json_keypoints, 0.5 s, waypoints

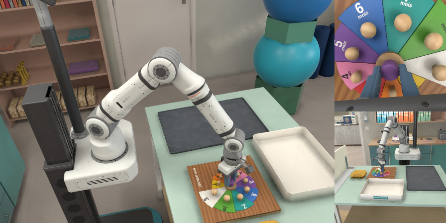R 533 -234 54, 0 1 -100, -88 -48 0, 28. Base. Camera 199 -983 1005, 10 80 -59, 98 -18 -6
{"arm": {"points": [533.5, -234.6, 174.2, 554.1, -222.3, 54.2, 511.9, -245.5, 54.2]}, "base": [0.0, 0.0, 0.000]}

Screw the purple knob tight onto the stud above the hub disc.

{"arm": {"points": [535.7, -236.8, 172.9, 550.3, -247.9, 52.8, 519.8, -224.6, 53.0]}, "base": [0.1, 0.0, 0.000]}
